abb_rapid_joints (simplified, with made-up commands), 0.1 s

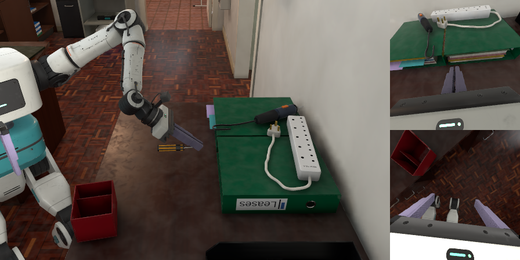R joints 120 29 -92 100 -62 98 -108, 401 -100 928, 0 0 -100, 0 -100 0, 128. L joints -43 129 25 115 54 -71 116, 533 465 812, 51 58 -64, 75 -66 0, 4. Torso joints 172. Camera 1143 -156 1445, -59 59 -55, 71 71 -1
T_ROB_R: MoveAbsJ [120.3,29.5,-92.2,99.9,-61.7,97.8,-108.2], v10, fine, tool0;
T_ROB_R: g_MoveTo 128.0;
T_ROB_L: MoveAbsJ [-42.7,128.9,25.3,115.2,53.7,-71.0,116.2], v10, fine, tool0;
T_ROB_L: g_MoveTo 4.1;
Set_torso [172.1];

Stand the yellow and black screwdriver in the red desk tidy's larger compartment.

T_ROB_L: MoveAbsJ [-33.8,125.9,25.0,120.2,55.5,-68.9,106.4], v400, fine, tool0;
T_ROB_L: g_MoveTo 0.0;
